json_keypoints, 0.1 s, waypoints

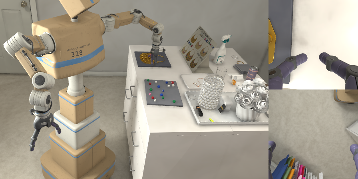R 405 -524 176, 0 0 -100, 0 100 0, 126, tips 0 -74 146, 0 74 147. L 220 634 58, 0 0 -100, 82 -57 0, 20, tips 0 18 146, 0 -18 146. Base. Camera 1188 -994 1071, -47 68 -56, 78 62 9
{"right": {"points": [405.3, -524.4, 296.5, 404.9, -597.4, 176.4, 404.9, -451.3, 176.5], "thumb": [0.0, -74.4, 146.1], "index": [0.0, 73.6, 146.7]}, "left": {"points": [219.8, 633.9, 178.0, 236.0, 623.1, 57.9, 203.4, 645.8, 58.0], "thumb": [0.0, 18.4, 146.1], "index": [0.0, -17.9, 146.2]}, "base": [0.0, 0.0, 0.000]}

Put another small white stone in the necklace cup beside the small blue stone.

{"right": {"points": [405.2, -523.6, 296.8, 405.0, -596.4, 176.7, 405.0, -450.3, 177.0]}, "left": {"points": [256.0, 594.8, 178.3, 272.1, 583.0, 58.3, 240.1, 605.6, 58.2], "index": [0.0, -17.7, 146.1]}}
